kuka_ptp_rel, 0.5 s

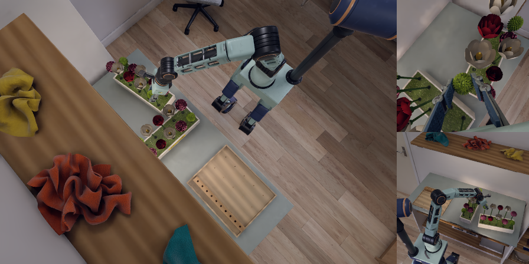R joints 3 23 -38 98 17 39 -2, 517 -341 242, 30 -29 -91, -70 -71 0, 43. Torso joints 302. Base. Camera 647 80 1260, -13 -12 -98, -66 75 0

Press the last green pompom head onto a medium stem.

PTP_REL {A1 0.31, A2 0.16, A3 0.34, A4 0.96, A5 0.37, A6 -1.13, A7 -0.45}
GRIP(36.5)
